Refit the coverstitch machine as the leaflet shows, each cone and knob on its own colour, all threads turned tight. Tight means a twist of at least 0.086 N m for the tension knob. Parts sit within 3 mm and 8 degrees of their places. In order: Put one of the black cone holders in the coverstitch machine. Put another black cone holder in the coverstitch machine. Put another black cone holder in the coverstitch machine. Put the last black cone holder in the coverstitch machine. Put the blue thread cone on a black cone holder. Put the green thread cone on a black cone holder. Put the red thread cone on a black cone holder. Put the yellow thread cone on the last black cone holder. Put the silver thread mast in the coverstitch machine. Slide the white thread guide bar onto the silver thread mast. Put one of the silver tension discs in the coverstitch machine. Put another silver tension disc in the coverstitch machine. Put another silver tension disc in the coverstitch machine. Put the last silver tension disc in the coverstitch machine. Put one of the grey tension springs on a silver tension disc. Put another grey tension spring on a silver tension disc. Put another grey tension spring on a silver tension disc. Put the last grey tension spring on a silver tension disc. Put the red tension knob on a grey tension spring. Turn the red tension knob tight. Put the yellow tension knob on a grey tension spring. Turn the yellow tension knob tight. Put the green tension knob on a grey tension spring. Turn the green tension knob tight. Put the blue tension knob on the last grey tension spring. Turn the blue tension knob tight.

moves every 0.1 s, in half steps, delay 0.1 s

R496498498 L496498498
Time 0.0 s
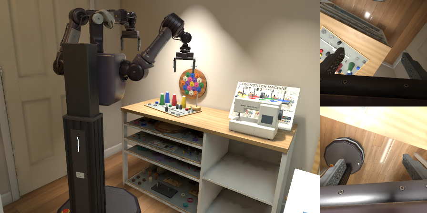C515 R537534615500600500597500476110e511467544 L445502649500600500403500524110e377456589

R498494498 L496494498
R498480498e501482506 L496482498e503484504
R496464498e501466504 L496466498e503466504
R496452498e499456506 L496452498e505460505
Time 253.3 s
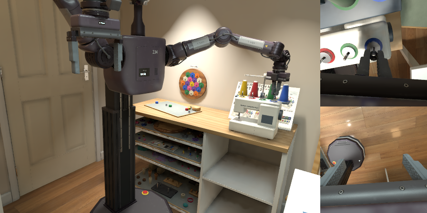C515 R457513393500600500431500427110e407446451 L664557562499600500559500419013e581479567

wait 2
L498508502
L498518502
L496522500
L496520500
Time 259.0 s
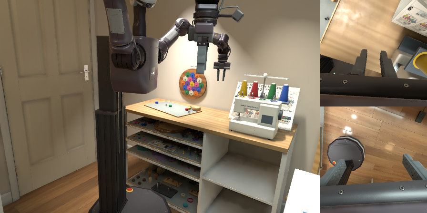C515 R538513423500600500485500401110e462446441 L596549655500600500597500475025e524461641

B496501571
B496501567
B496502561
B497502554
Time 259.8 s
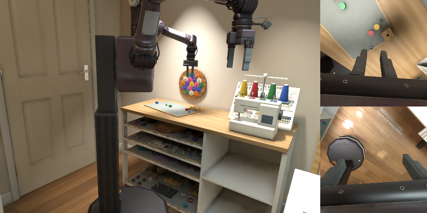C515 R568513454500600500515500401110e492446450 L555549693500600500600500504025e486461659

B500500508
hold
hold
hold
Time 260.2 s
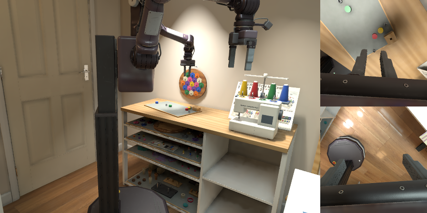C515 R570513455500600500516500401110e494446451 L553549694500600500600500506025e485461660

hold
L483512506500498500500
L468530516
L452548526500496500500
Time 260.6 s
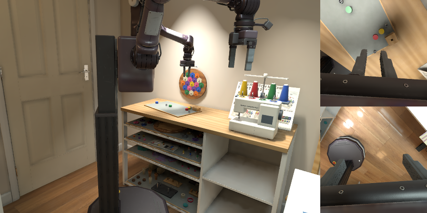C515 R569513455500600500516500401110e494446451 L548554697500600500600500507025e483462662

L439562535500494500500
L431570538500492500500
L429570537500492500500
L429570537500494498500
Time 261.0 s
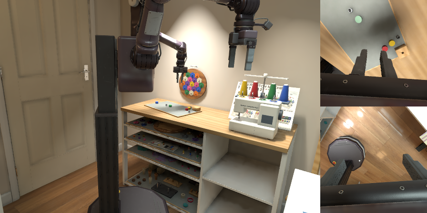C515 R569513456500600500516500401110e494446451 L533570705500600500599500513025e473469669

L429570537500494500500
L433574536500492500500
L437578534502494500500
L446586528502494500500
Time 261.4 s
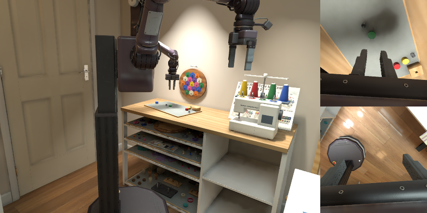C515 R569513456500600500516500401110e494446451 L521585713500600500599500517025e466479674

L459590521
L470584514500498500500
L483572508500498500500
L492552501
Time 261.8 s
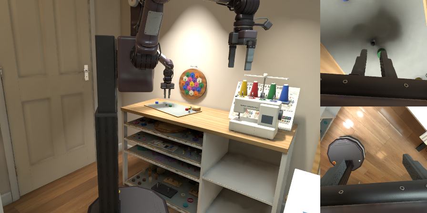C515 R569513456500600500516500401110e494446451 L514606717499600499598501519025e467489678

L496530498
L500512498
hold
hold
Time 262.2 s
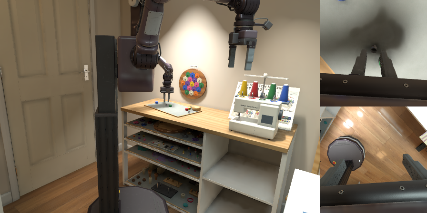C515 R569513456500600500516500401110e494446451 L514609717500600499598500519025e468492678

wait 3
L497496496
L497494496
hold
hold
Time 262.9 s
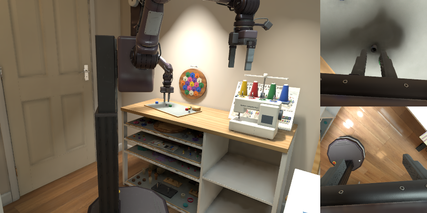C515 R569513456500600500516500401110e494446451 L514608716500600500598500519025e467492678

hold
L498512498
L498528498
L498532498
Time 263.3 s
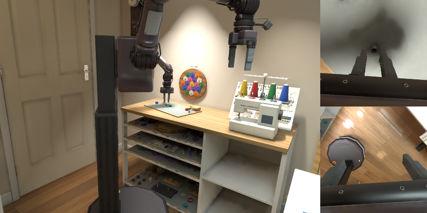C515 R569513455500600500516500401110e494446451 L514612716500600499598501519025e469493678

L500526498502500498500
L498518498
L498512498
L498504498
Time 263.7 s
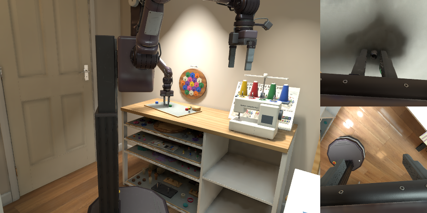C515 R569513456500600500516500401110e494446451 L514617716500600500598500519025e471496678

hold
L498498498
hold
hold
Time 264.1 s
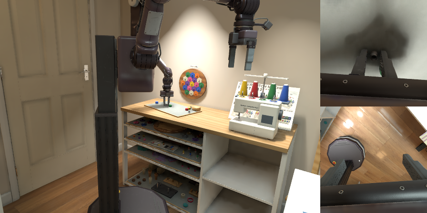C515 R569513456500600500516500401110e494446451 L514617716500600500598500519025e471496678

L498496498500500500497
hold
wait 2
L498498498500500500497
hold
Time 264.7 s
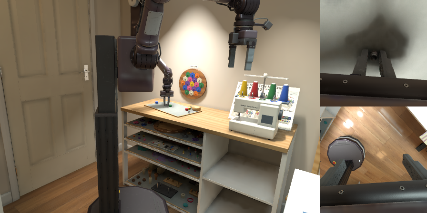C515 R569513456500600500516500401110e494446451 L514617716500600500598500519018e471496678

L498496500500500500497
hold
L498498498500500500497
hold
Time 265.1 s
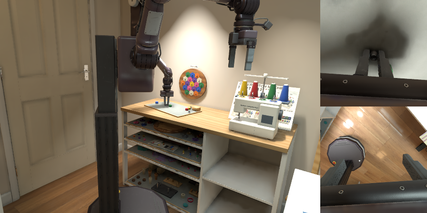C515 R569513456500600500516500401110e494446451 L514617716500600500598500519014e472496678

L498498498500500500497
hold
L498494498
L498480498
L498460498
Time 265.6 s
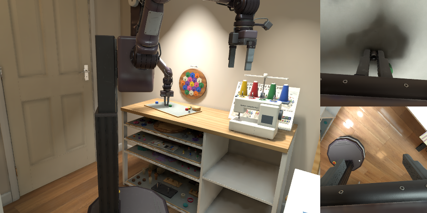C515 R570513456500600500516500401110e494446451 L514615716500600500598500519013e471495678

L500432496
L505410495
L511400493
L517398494
